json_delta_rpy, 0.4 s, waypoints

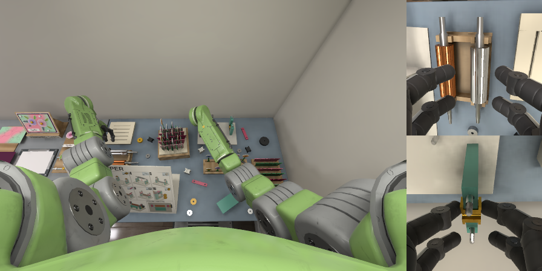R 611 4 106, 48 -4 -87, 2 100 -4, 16, tips 18 -19 148, 18 13 148, -18 23 146, -18 -23 146. L 460 493 115, -21 0 -98, 98 -1 -21, 40, tips 18 28 147, 18 -28 147, -18 -28 147, -18 28 147. Base. Head 0 62. Camera 98 2 893, 47 0 -88, 0 -100 0

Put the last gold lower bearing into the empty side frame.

{"right": {"position": {"x": 0.1, "y": 0.0, "z": -37.9}, "rotation": {"roll": 0.0, "pitch": -0.1, "yaw": 0.0}, "grip": 0.01, "thumb": {"thumb_x": 0.0, "thumb_y": 7.2, "thumb_z": -2.2}, "index": {"index_x": 0.0, "index_y": -11.8, "index_z": -4.3}, "middle": {"middle_x": 0.0, "middle_y": 0.8, "middle_z": -0.2}, "ring": {"ring_x": 0.0, "ring_y": -0.8, "ring_z": -0.2}}, "left": {"position": {"x": 0.3, "y": 0.0, "z": -0.2}, "index": {"index_x": 0.0, "index_y": -0.7, "index_z": 0.4}, "middle": {"middle_x": 0.0, "middle_y": 0.2, "middle_z": 0.0}, "ring": {"ring_x": 0.0, "ring_y": -0.2, "ring_z": 0.0}}, "base": {"forward": -0.1, "left": -0.1, "turn_left": 0.0}}
